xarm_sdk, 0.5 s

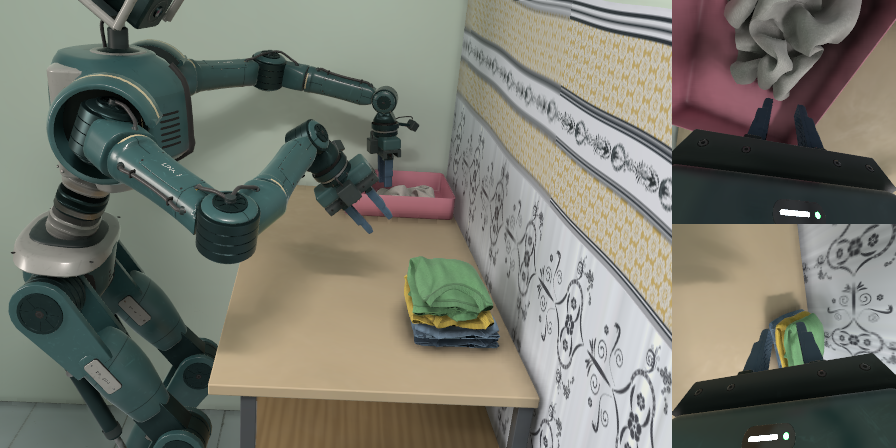R 521 -139 166, 66 14 -73, 74 -1 67, 35. L 608 370 81, 9 -1 -100, 21 -98 3, 32. Base. Camera 341 -1385 646, 8 93 -37, 100 -6 6
right.set_servo_cartesian([521.1, -138.7, 166.2, 137.6, -6.1, 95.0])
right.set_gripper_position(270)
left.set_servo_cartesian([608.2, 369.8, 80.7, 178.5, -4.7, 12.1])
left.set_gripper_position(245)
base.move(0.0, 0.0, 0.0)

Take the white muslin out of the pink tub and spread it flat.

right.set_servo_cartesian([521.1, -138.7, 166.3, 137.6, -6.1, 95.0])
left.set_servo_cartesian([606.8, 367.8, 64.5, 178.6, -4.7, 12.1])
base.move(0.0, -0.1, 0.0)
